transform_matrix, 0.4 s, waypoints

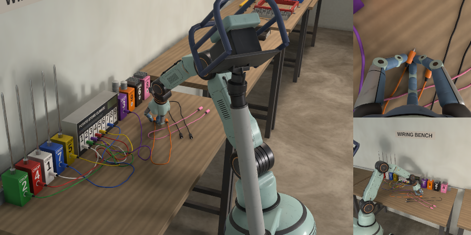R 482 -313 12, 29 -38 -88, -91 -39 -13, 10, tips 0 -20 146, 9 5 147, -6 6 142. Base. Camera -301 1491 1005, 32 -84 -45, -93 -37 3
matrix: 0.300 -0.910 0.286 0.482 -0.839 -0.394 -0.375 -0.313 0.454 -0.127 -0.882 0.012; gripper: 0.010; thumb: 0.000 -0.020 0.146; index: 0.009 0.005 0.147; middle: -0.006 0.006 0.142
base: 0.000 0.000 0.000

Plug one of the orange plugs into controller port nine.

matrix: 0.302 -0.912 0.277 0.483 -0.840 -0.392 -0.375 -0.315 0.451 -0.120 -0.885 0.003; gripper: 0.000; thumb: 0.000 -0.004 0.138; index: -0.011 -0.006 0.132; middle: 0.004 -0.002 0.135
